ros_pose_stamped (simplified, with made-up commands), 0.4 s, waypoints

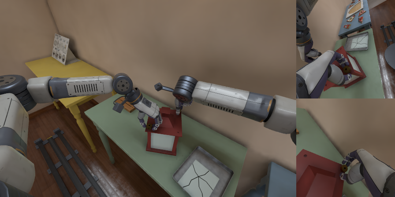R 615 57 970, 0 -1 -100, 100 0 0, 27, tips 15 25 124, 25 68 126, 6 67 125, -10 42 57, -22 41 52. L 468 158 968, -1 1 -100, -19 98 1, 26, tips 15 -27 124, 24 -68 125, 7 -67 125, -10 -43 55, -22 -41 50. Base. Camera 130 31 1409, 73 28 -62, 36 -93 0
right_pose: {position: {x: 0.6148, y: 0.0566, z: 0.9697}, orientation: {x: 0.705, y: 0.709, z: -0.005, w: 0.004}}
right_gripper: {position: 0.0271}
right_thumb: {thumb_x: 0.0148, thumb_y: 0.0255, thumb_z: 0.1243}
right_index: {index_x: 0.0247, index_y: 0.0680, index_z: 0.1255}
right_middle: {middle_x: 0.0058, middle_y: 0.0671, middle_z: 0.1247}
right_ring: {ring_x: -0.0098, ring_y: 0.0418, ring_z: 0.0572}
right_little: {little_x: -0.0219, little_y: 0.0408, little_z: 0.0516}
left_pose: {position: {x: 0.4676, y: 0.1581, z: 0.9684}, orientation: {x: 0.094, y: -0.996, z: -0.005, w: 0.002}}
left_gripper: {position: 0.0259}
left_thumb: {thumb_x: 0.0151, thumb_y: -0.0266, thumb_z: 0.1242}
left_index: {index_x: 0.0237, index_y: -0.0682, index_z: 0.1251}
left_middle: {middle_x: 0.0065, middle_y: -0.0666, middle_z: 0.1247}
left_ring: {ring_x: -0.0097, ring_y: -0.0427, ring_z: 0.0554}
left_little: {little_x: -0.0221, little_y: -0.0414, little_z: 0.0504}
base: {forward: 0.0000, left: 0.0000, turn_left: 0.000}

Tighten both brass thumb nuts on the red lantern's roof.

right_pose: {position: {x: 0.6148, y: 0.0568, z: 0.9708}, orientation: {x: 0.433, y: 0.902, z: -0.003, w: -0.001}}
right_gripper: {position: 0.0299}
right_thumb: {thumb_x: 0.0144, thumb_y: 0.0239, thumb_z: 0.1243}
right_index: {index_x: 0.0244, index_y: 0.0695, index_z: 0.1255}
right_middle: {middle_x: 0.0058, middle_y: 0.0692, middle_z: 0.1252}
right_ring: {ring_x: -0.0098, ring_y: 0.0405, ring_z: 0.0640}
right_little: {little_x: -0.0209, little_y: 0.0385, little_z: 0.0577}
left_pose: {position: {x: 0.4669, y: 0.1576, z: 0.9694}, orientation: {x: 0.414, y: -0.910, z: -0.003, w: -0.001}}
left_gripper: {position: 0.0285}
left_thumb: {thumb_x: 0.0150, thumb_y: -0.0250, thumb_z: 0.1242}
left_index: {index_x: 0.0237, index_y: -0.0688, index_z: 0.1251}
left_middle: {middle_x: 0.0065, middle_y: -0.0681, middle_z: 0.1247}
left_ring: {ring_x: -0.0097, ring_y: -0.0406, ring_z: 0.0626}
left_little: {little_x: -0.0217, little_y: -0.0394, little_z: 0.0566}
base: {forward: 0.0000, left: 0.0003, turn_left: 0.000}
